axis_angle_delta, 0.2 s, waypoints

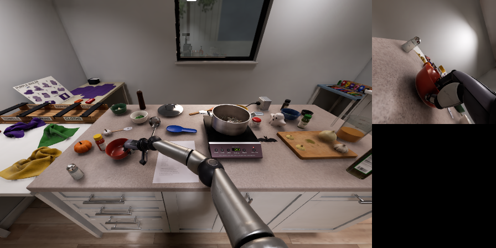R 672 124 950, 32 40 -86, 42 75 51, 0, tips 13 31 104, 18 44 106, 3 44 105, -10 45 102. Base. Head -19 35. Camera 135 -29 1466, 77 -26 -58, -32 -95 0

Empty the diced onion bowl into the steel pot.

position: 0.0 0.0 -0.1; rotation: 0.67 -0.75 -0.02 0.2; gripper: 0.4; thumb: 0.0 -0.2 0.0; index: 0.0 0.3 0.0; middle: 0.0 0.4 0.0; ring: 0.0 0.3 0.0
base: 0.0 0.0 0.0
